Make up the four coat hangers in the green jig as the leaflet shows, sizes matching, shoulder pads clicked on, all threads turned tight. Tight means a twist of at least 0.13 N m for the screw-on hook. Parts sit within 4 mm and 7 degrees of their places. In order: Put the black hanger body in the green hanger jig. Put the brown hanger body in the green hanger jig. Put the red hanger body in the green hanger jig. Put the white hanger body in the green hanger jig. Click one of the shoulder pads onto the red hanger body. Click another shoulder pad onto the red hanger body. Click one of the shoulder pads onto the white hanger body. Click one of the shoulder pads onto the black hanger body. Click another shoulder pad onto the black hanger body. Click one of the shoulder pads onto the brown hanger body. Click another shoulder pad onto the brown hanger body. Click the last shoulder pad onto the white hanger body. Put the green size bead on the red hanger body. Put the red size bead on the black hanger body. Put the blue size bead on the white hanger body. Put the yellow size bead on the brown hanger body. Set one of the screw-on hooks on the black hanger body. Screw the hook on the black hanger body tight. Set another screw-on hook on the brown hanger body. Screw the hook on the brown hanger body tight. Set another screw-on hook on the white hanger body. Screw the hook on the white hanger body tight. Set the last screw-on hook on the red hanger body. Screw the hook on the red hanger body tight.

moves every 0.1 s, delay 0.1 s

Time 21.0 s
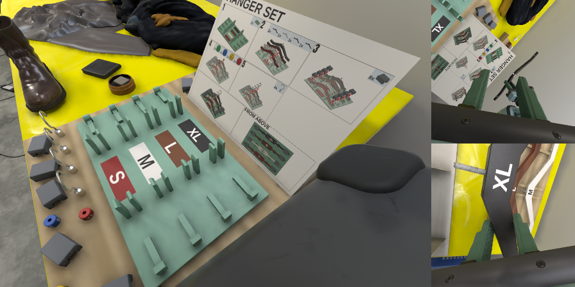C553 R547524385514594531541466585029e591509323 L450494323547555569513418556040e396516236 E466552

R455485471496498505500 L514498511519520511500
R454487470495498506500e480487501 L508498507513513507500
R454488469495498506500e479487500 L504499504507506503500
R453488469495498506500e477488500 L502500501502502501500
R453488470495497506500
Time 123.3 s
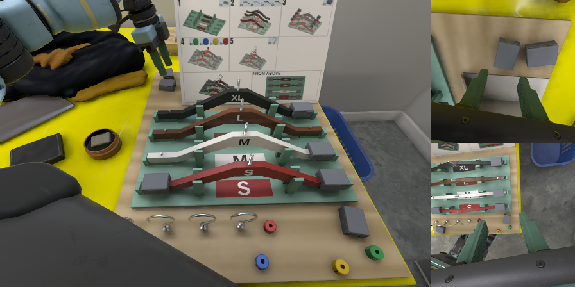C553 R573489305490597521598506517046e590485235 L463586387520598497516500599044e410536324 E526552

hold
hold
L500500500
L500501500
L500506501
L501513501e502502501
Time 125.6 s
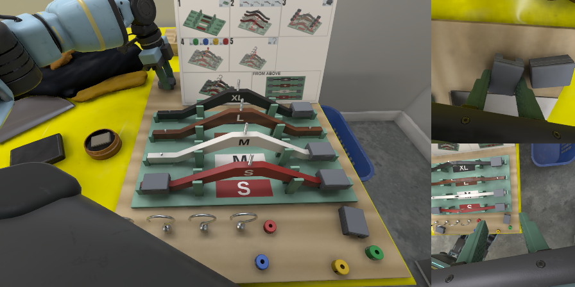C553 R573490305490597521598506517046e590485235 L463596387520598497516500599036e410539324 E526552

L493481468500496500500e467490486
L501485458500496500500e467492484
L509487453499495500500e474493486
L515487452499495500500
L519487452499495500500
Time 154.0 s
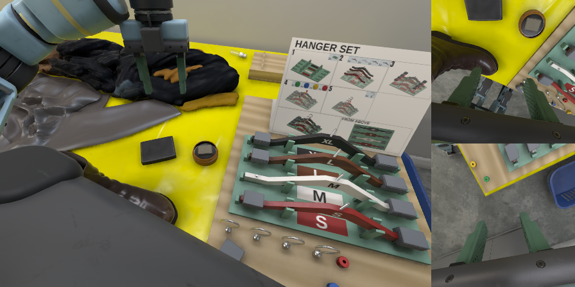C553 R626545250500600500545500589048e631525181 L474566336501596474600500502062e406542325 E526552

hold
hold
hold
E497500
E481500
E453500
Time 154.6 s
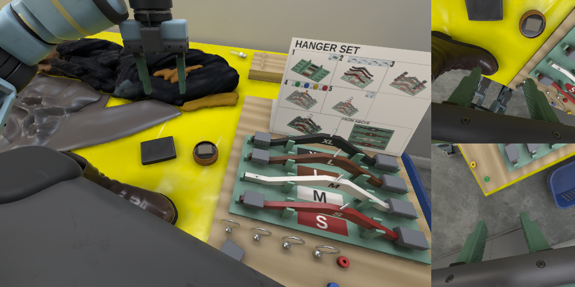C553 R626545251500600500545500590048e631525182 L473566336501597474600500502062e406542324 E526552

E423500
E406500
E410500
E435500
hold
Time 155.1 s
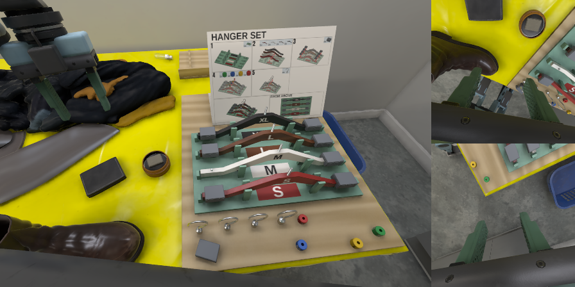C553 R608545299500600500506500600048e639525238 L434566317511597476591500541062e376542281 E503552

hold
hold
hold
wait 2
L505503497501498501489e499496499
L512508493502495502500e497491496
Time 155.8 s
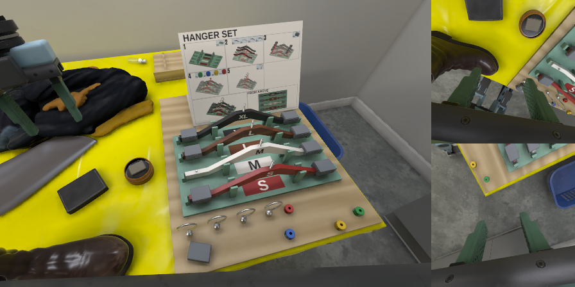C553 R602545308500600500498500600048e638525249 L427566312513597477587500548062e373542270 E498552

L523515486503491504500e497489496
L532521480504487506500e501493501
L538525476504485507500e505502507
L541525475505484507500e511502513
L541526475505484507500
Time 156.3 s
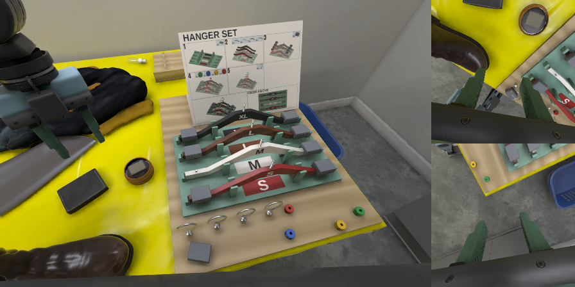C553 R602545308500600500498500600048e638525249 L441574303508599485577504564051e373539271 E498552

L540526475505484507500
L541526475505484507500
L541526475506484507500
L541526474506484506500
L540525474505483506500
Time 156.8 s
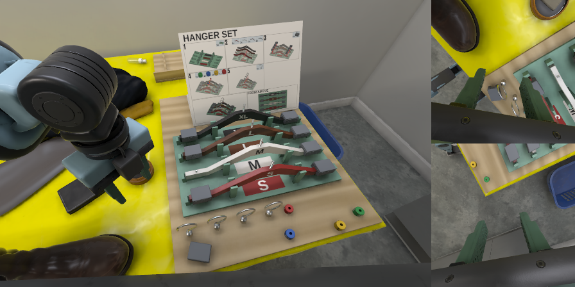C553 R602545308500600500498500600048e638525249 L465590287496600496552505585051e393542287 E498552

L540525475505483507500
L541526475505484507500e562507525
L540526475505484506500e565508518
L536527477505485506500e561500513
L526531483503489504500e547504506
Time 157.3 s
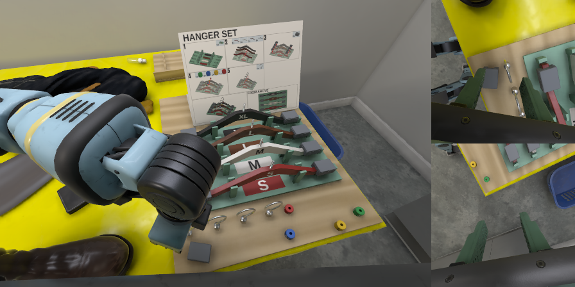C553 R602545308500600500498500600048e638525249 L486604273483599502524502597051e426546299 E498552

L515534490502494502500
L507529495501497501500
L502520498
L500510500
hold
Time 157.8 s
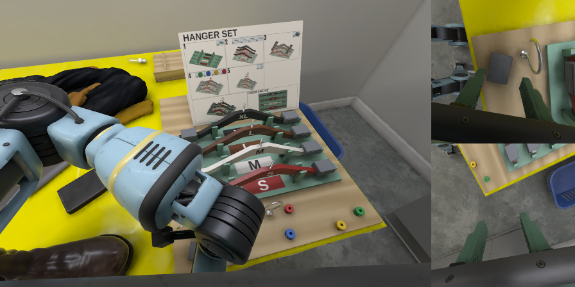C553 R602545308500600500498500600048e638525249 L493618269479598503516500599051e434551299 E498552

hold
hold
L501505498
L501511496
L501516496500499500500
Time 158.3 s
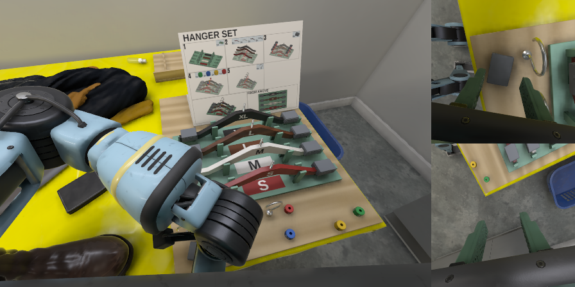C553 R602545308500600500498500600048e638525249 L493621268479598503516500599051e435554298 E498552

L501517497
L501515499
L500511500
L500506500
hold
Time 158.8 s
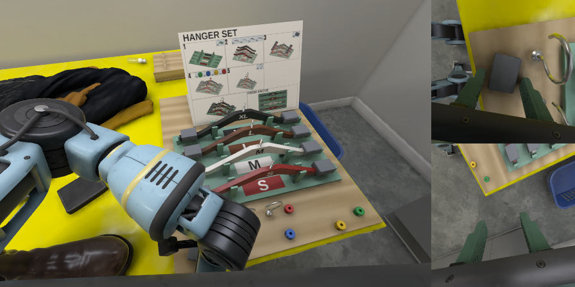C553 R602545308500600500498500600048e638525249 L493627267479598503515500599051e435558298 E498552

hold
L500499500500500499460
L500499500500500499460
L500500500500500500460
L500500500500500500490
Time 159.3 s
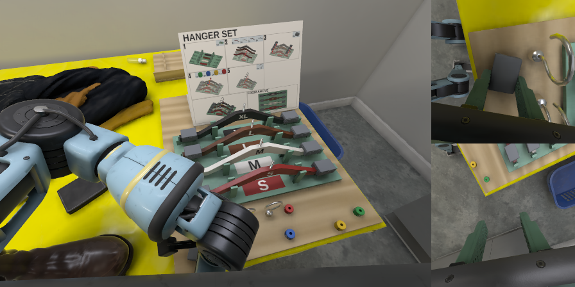C553 R602545308500600500498500600048e638525249 L493627267480598503515500599036e435558298 E498552

L500500500500500500490
L500500500500500500490
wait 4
L500493500
L500484500
L500471500
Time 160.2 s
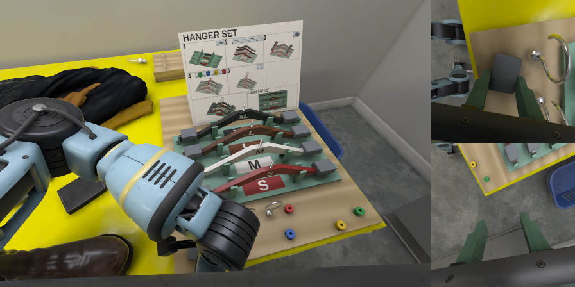C553 R602545308500600500498500600048e638525249 L493624267480598503515500599036e435556298 E498552

L500460500e500476503
L500453500e500470503
L500453502
L500461509500498501500
L500471519500496501500e493472500
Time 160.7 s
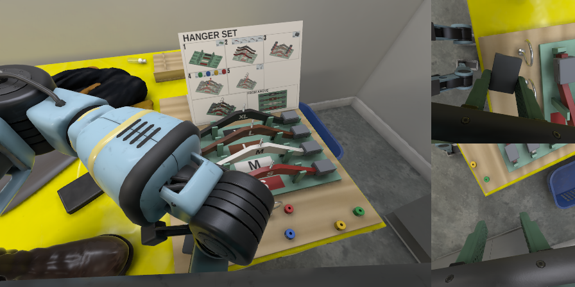C553 R602545308500600500498500600048e638525249 L493603268480598503515500599036e434545299 E498552

L501485532499493500500e488475499
L503497543500491500500e488487499
L503504548500490500500e492497499
L503506550500490500500
L503507551501490500500
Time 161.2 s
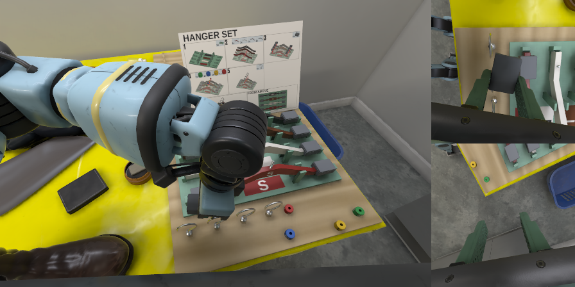C553 R602545308500600500498500600048e638525249 L494599288479598499500501600036e430536299 E498552

L502507550501490500500
L503506549501490500500
L503508547500491500500
L502513538500493500500
L502518528501495500500e508508500
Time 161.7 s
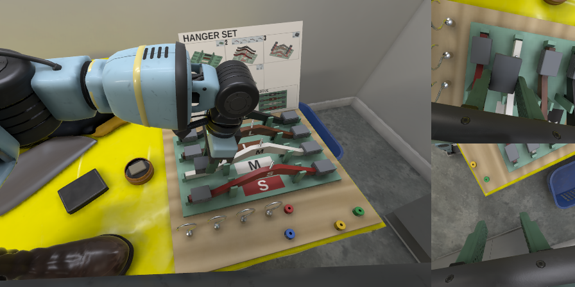C553 R602545308500600500498500600048e638525249 L496603315479598495482501598036e432540299 E498552

L501518515501497500500e506507500
L501514505e503506500
L500508501
hold
hold
